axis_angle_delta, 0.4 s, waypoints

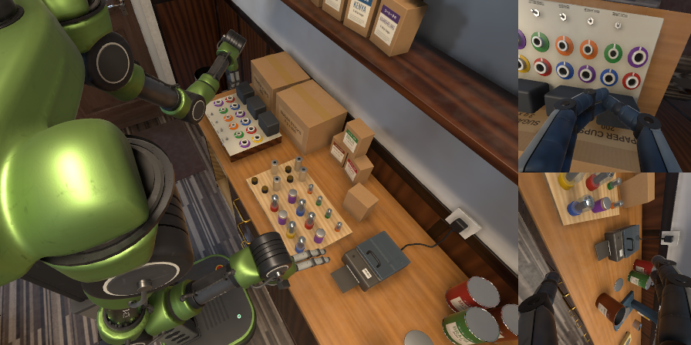R 362 -247 207, 68 -7 -73, 73 -7 68, 126, tips 0 -75 146, 12 74 147, -12 74 147. L 523 623 190, 0 -7 -100, -6 100 -6, 0, tips 0 5 144, 12 -3 146, -12 -3 146. Base. Camera 160 -416 996, 25 53 -81, 90 -44 -2

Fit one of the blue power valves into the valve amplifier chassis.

right position: 0.0 0.0 0.0; rotation: 0.98 0.03 -0.20 0.1; index: 0.0 0.0 0.0; middle: 0.0 0.0 0.0
left position: 0.3 0.4 -1.7; rotation: 0.38 -0.73 -0.57 0.6; gripper: 0.0; thumb: 0.0 0.0 0.0; index: 0.0 0.1 0.0; middle: 0.0 0.1 0.0
base: 0.0 0.0 0.0
